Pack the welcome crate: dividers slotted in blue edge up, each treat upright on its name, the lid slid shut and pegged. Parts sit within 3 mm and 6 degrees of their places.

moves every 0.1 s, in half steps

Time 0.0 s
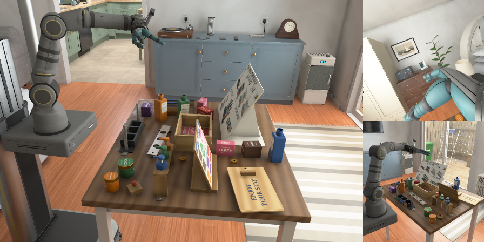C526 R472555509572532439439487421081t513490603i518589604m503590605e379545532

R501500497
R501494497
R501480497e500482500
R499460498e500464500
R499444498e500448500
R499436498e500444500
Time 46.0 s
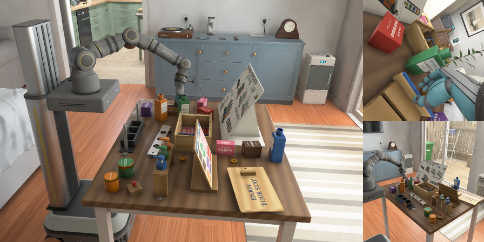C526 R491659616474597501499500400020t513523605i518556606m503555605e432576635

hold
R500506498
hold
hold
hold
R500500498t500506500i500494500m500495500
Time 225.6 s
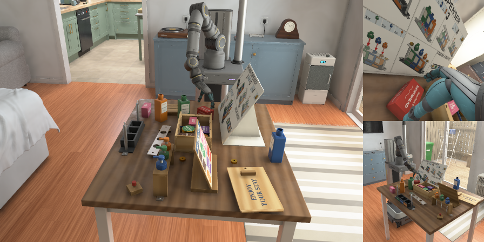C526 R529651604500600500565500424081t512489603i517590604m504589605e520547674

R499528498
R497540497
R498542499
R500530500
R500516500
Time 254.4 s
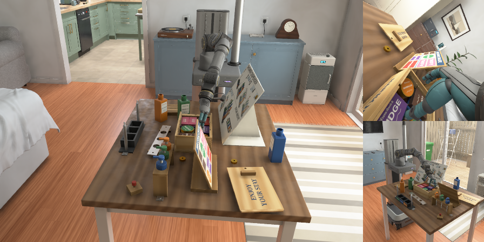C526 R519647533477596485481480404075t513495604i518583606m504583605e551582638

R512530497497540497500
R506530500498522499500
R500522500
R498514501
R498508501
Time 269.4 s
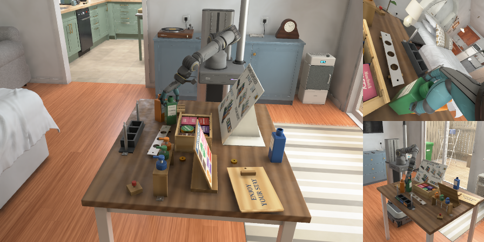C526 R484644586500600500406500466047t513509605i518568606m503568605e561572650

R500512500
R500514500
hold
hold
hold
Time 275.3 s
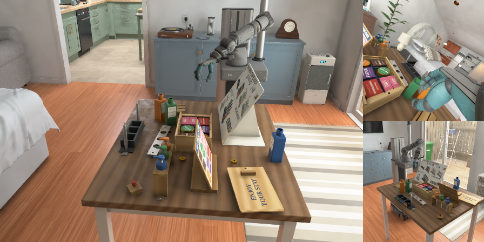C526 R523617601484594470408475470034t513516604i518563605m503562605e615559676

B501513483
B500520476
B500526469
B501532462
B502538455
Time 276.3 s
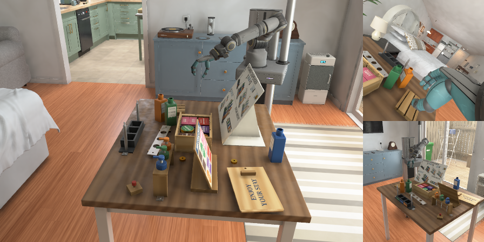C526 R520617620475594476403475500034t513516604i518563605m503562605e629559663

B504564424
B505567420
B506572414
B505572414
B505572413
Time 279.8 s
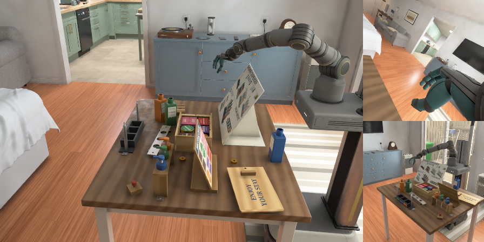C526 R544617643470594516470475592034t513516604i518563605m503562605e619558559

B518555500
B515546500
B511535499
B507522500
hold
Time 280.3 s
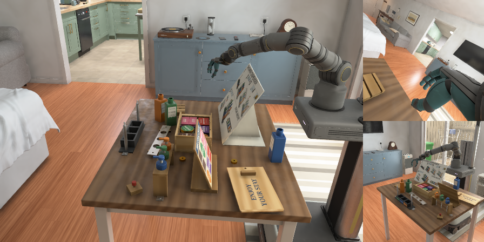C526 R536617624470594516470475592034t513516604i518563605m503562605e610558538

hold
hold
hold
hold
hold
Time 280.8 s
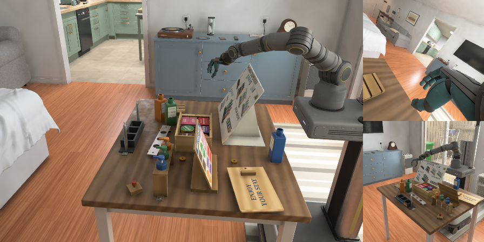C526 R536617625470594516470475592034t513516604i518563605m503562605e609558538

hold
R501492479503488497500
R500482454507476494500
R501478419509458489500
R503484396512446484500
R503492381514438482500
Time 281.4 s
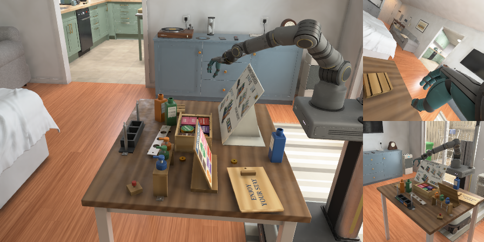C526 R536614614472595515453472584034t513516604i518563605m503562605e617550536

R501498373514434482500
R500500371514432482500
R502502371512430484500
R504502370512430484500
R506502370510430485500
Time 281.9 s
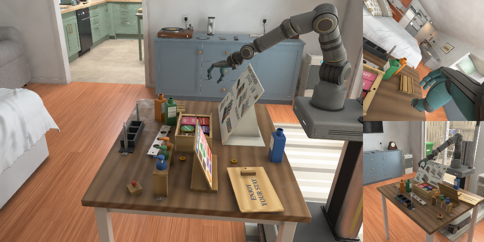C526 R537614588477597513417474549034t513516604i518563605m503562605e631537542

R509502371510430483500
R511502371508430483500
R513502372508430483500
R513500372508430485500
R515500372507428486500
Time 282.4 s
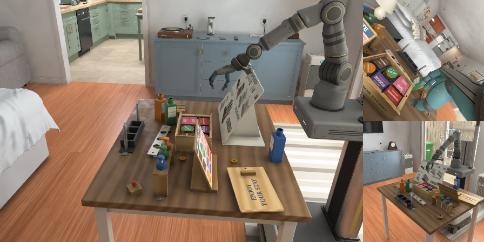C526 R539614561483598510401483501034t513516604i518563605m503562605e639532552

R517498373507428486500
R521500372505428486500
R525500371503428487500
R527502370503428487500
R530504372501428487500
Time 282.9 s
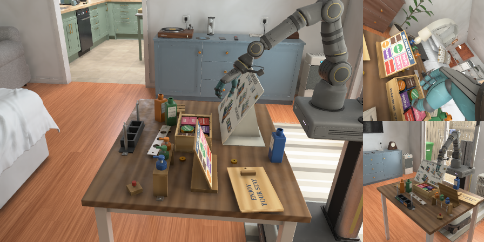C526 R543613534488599507413493452034t513516604i518563605m503562605e638532556

R534504373501428487500
R538504372501430487500
R540502373501430489500
R542502373499430490500e467518476
R543504376499430490500
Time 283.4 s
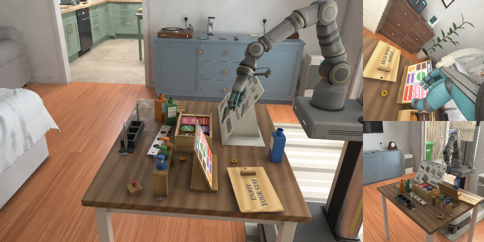C526 R551613508493600504446500416034t513516604i518563605m503562605e632535554

R542508381497430490500
R541520385497434490500
R539536390497436490500
R534562404498444492500
R528584420497454495500
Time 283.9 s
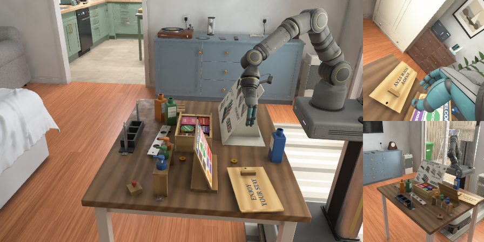C526 R559618484499600502490501400034t513516604i518563605m503562605e621543547

R520604445497468497500
R512612468498482499500
R507610486
R501602496
R500596500
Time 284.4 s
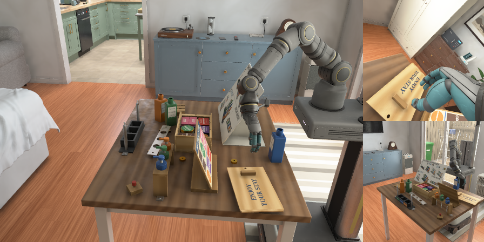C526 R562639476500600500505500400034t513516604i518563605m503562605e611554543

R501592502
R501584502
R501572502
R501548502
R501526502
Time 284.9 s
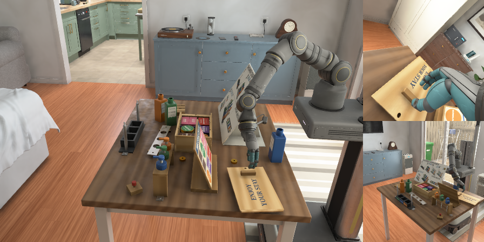C526 R562655476500600500505500400034t513516604i518563605m503562605e605563543

hold
hold
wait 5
R499504502
hold
hold
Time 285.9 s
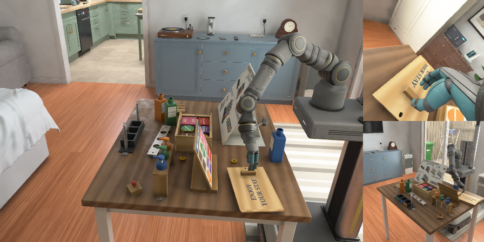C526 R562656476500600500505500400034t513516604i518563605m503562605e605564543

hold
hold
R496518501t500505500i500496500m500495500
R494536500
R494552500i500496500m500494499
R496552499t500503500i500496500m500494499
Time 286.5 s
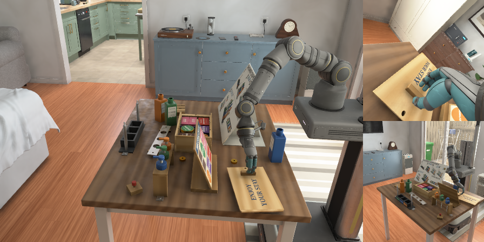C526 R561662476500600500505500400024t513521604i518558605m503557605e603567542

R498538501t500503500i500496500m500495500
Rt500503500i500496500m500496500
Rt500503500i500496500m500496500
Rt500503500i500496500m500495500
Rt500503500i500495500m500501500
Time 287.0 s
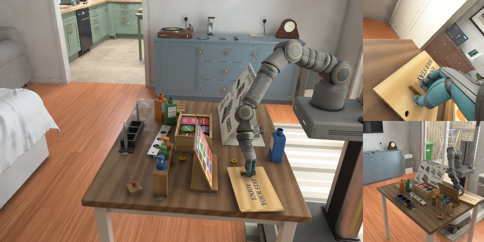C526 R561665475500600500505500400014t513525604i518552605m503550605e602570542

Rt500504500i500495500m500502500
Rt500502500i500495500
Rt500499500i500495500
Rt500507498i500495498m500497499
Rt501516495i499491496m500494498
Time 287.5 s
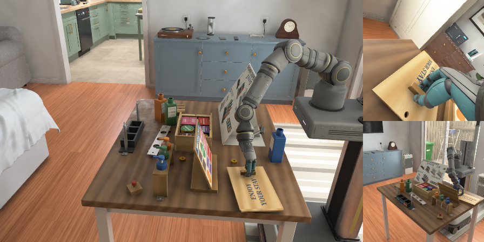C526 R561665475500600500505500400012t513526604i518548605m503551605e602570542

Rt502523491i499488494m500493497
Rt502521492
Ri500486494m501495498
hold
hold
Rt503520493
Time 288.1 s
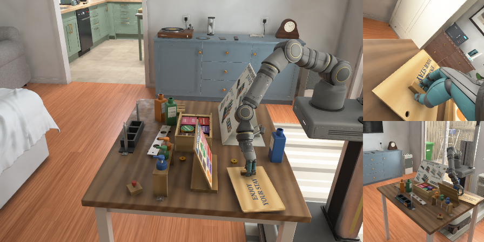C526 R561665476500600500505500400009t513528604i520548605m504550604e602570542

Ri497490496
hold
hold
Rm500494498
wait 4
R499480502
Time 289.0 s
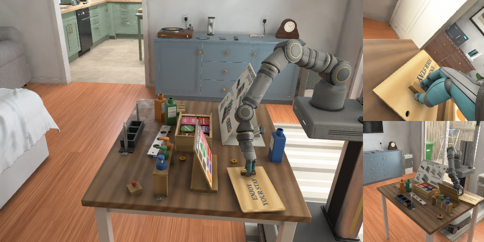C526 R561665476500600500505500400009t513528604i517549605m504550605e602570542

R499454502
R499422502
R501402502e535432501
R501382502e542426501
R501368502e549424503
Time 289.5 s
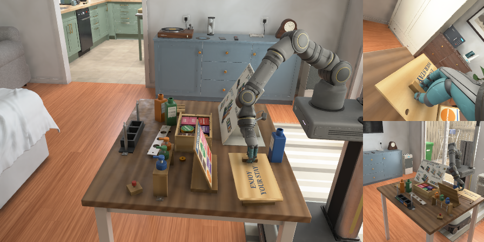C526 R561648476500600500505500400009t514529604i517550606m504550605e607561543

R501356502e550428507
R499352502e550434507
R501352502e548442508
R501352502e545450506
R501352502e541458506
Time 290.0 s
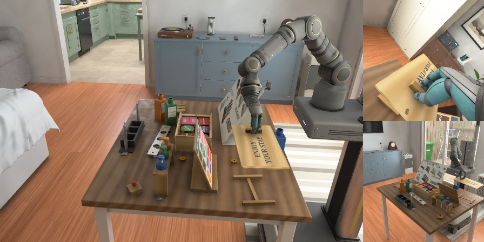C526 R560617476500600500505500400009t514529604i517550606m504550605e616547544

R498350507e538464504
R494352522499504502500e539464512
R487358543496510507500e543462522
R477378577493522514500
R469406606491530521500
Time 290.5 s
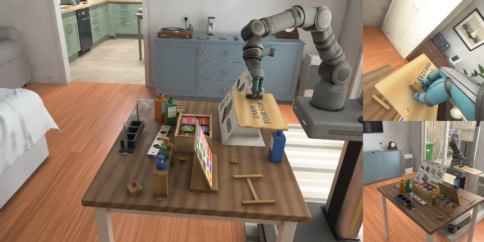C526 R558588483494600499498498400009t514529604i517550606m504550605e625540547

R461442633490538525500
R457472648488542526500
R453492658490544523500
R450500661489544520500
R449502663491544513500
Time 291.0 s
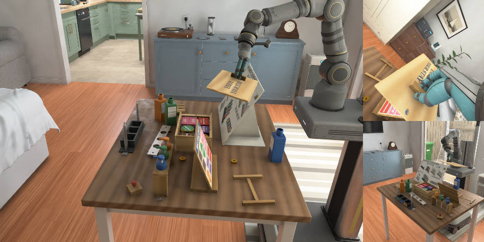C526 R549583513477597495470488405009t514529604i517550606m504550605e639531557

R448502661490546509500
R448502661493546504500
R448504661492546500500
R449504657493544498500
R449504650495542495500
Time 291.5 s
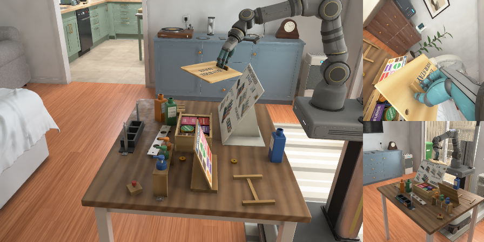C526 R538583546474597498442483421009t514529604i517550606m504550605e640531561

R458502627497536497500
R468502598497528497500
R483502559
R491502529500508500500
hold
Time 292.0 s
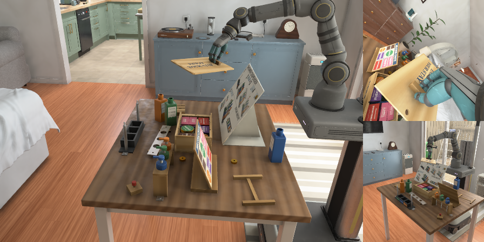C526 R533583562476597500430483431009t514529604i517550606m504550605e636533565

hold
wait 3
R500502500
hold
R499502498
hold
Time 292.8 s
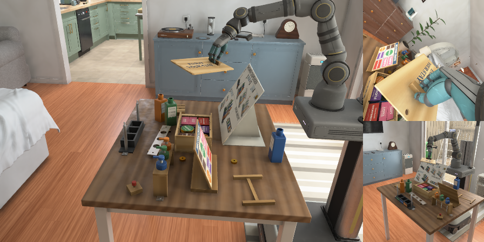C526 R533583561476597501430483431009t514529604i517550606m504550605e636533565

R500502500
hold
hold
B499498501
B497493503
B495485507
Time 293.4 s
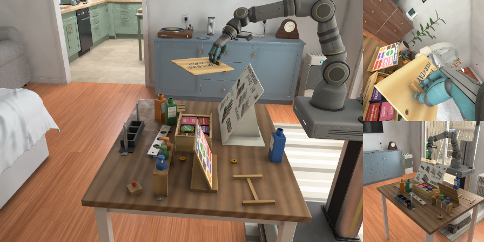C526 R534583562476597501430483430009t514529604i517550606m504550605e637533566

B492477511
B489469515
B486462518
B484455521
B481449524
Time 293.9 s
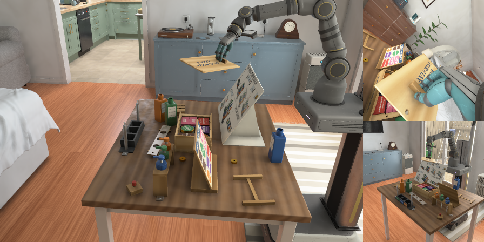C526 R542583571476597499435483426009t514529604i517550606m504550605e644533579

B480443527
B478438529
B477435531
B476432532
B476430533
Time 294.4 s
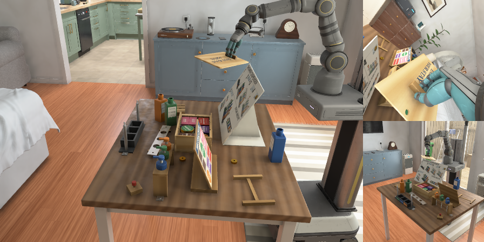C526 R555583588476597496443483420009t514529604i517550606m504550605e655533607

B476428534
B476428534
B476429534
B476432533
B477435531
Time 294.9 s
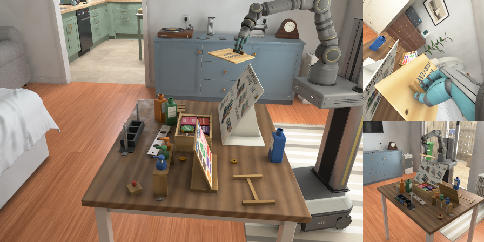C526 R567583609477597494453483413009t514529604i517550606m504550605e664533639

B478438529
B480442527
B481448525
B483454522
B486461519
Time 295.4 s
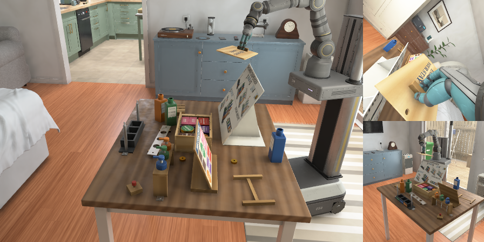C526 R575583626477597491461483410009t514529604i517550606m504550605e669533665

B489468515
R498504498 B491476511
B494484508
B497492504
B500495504
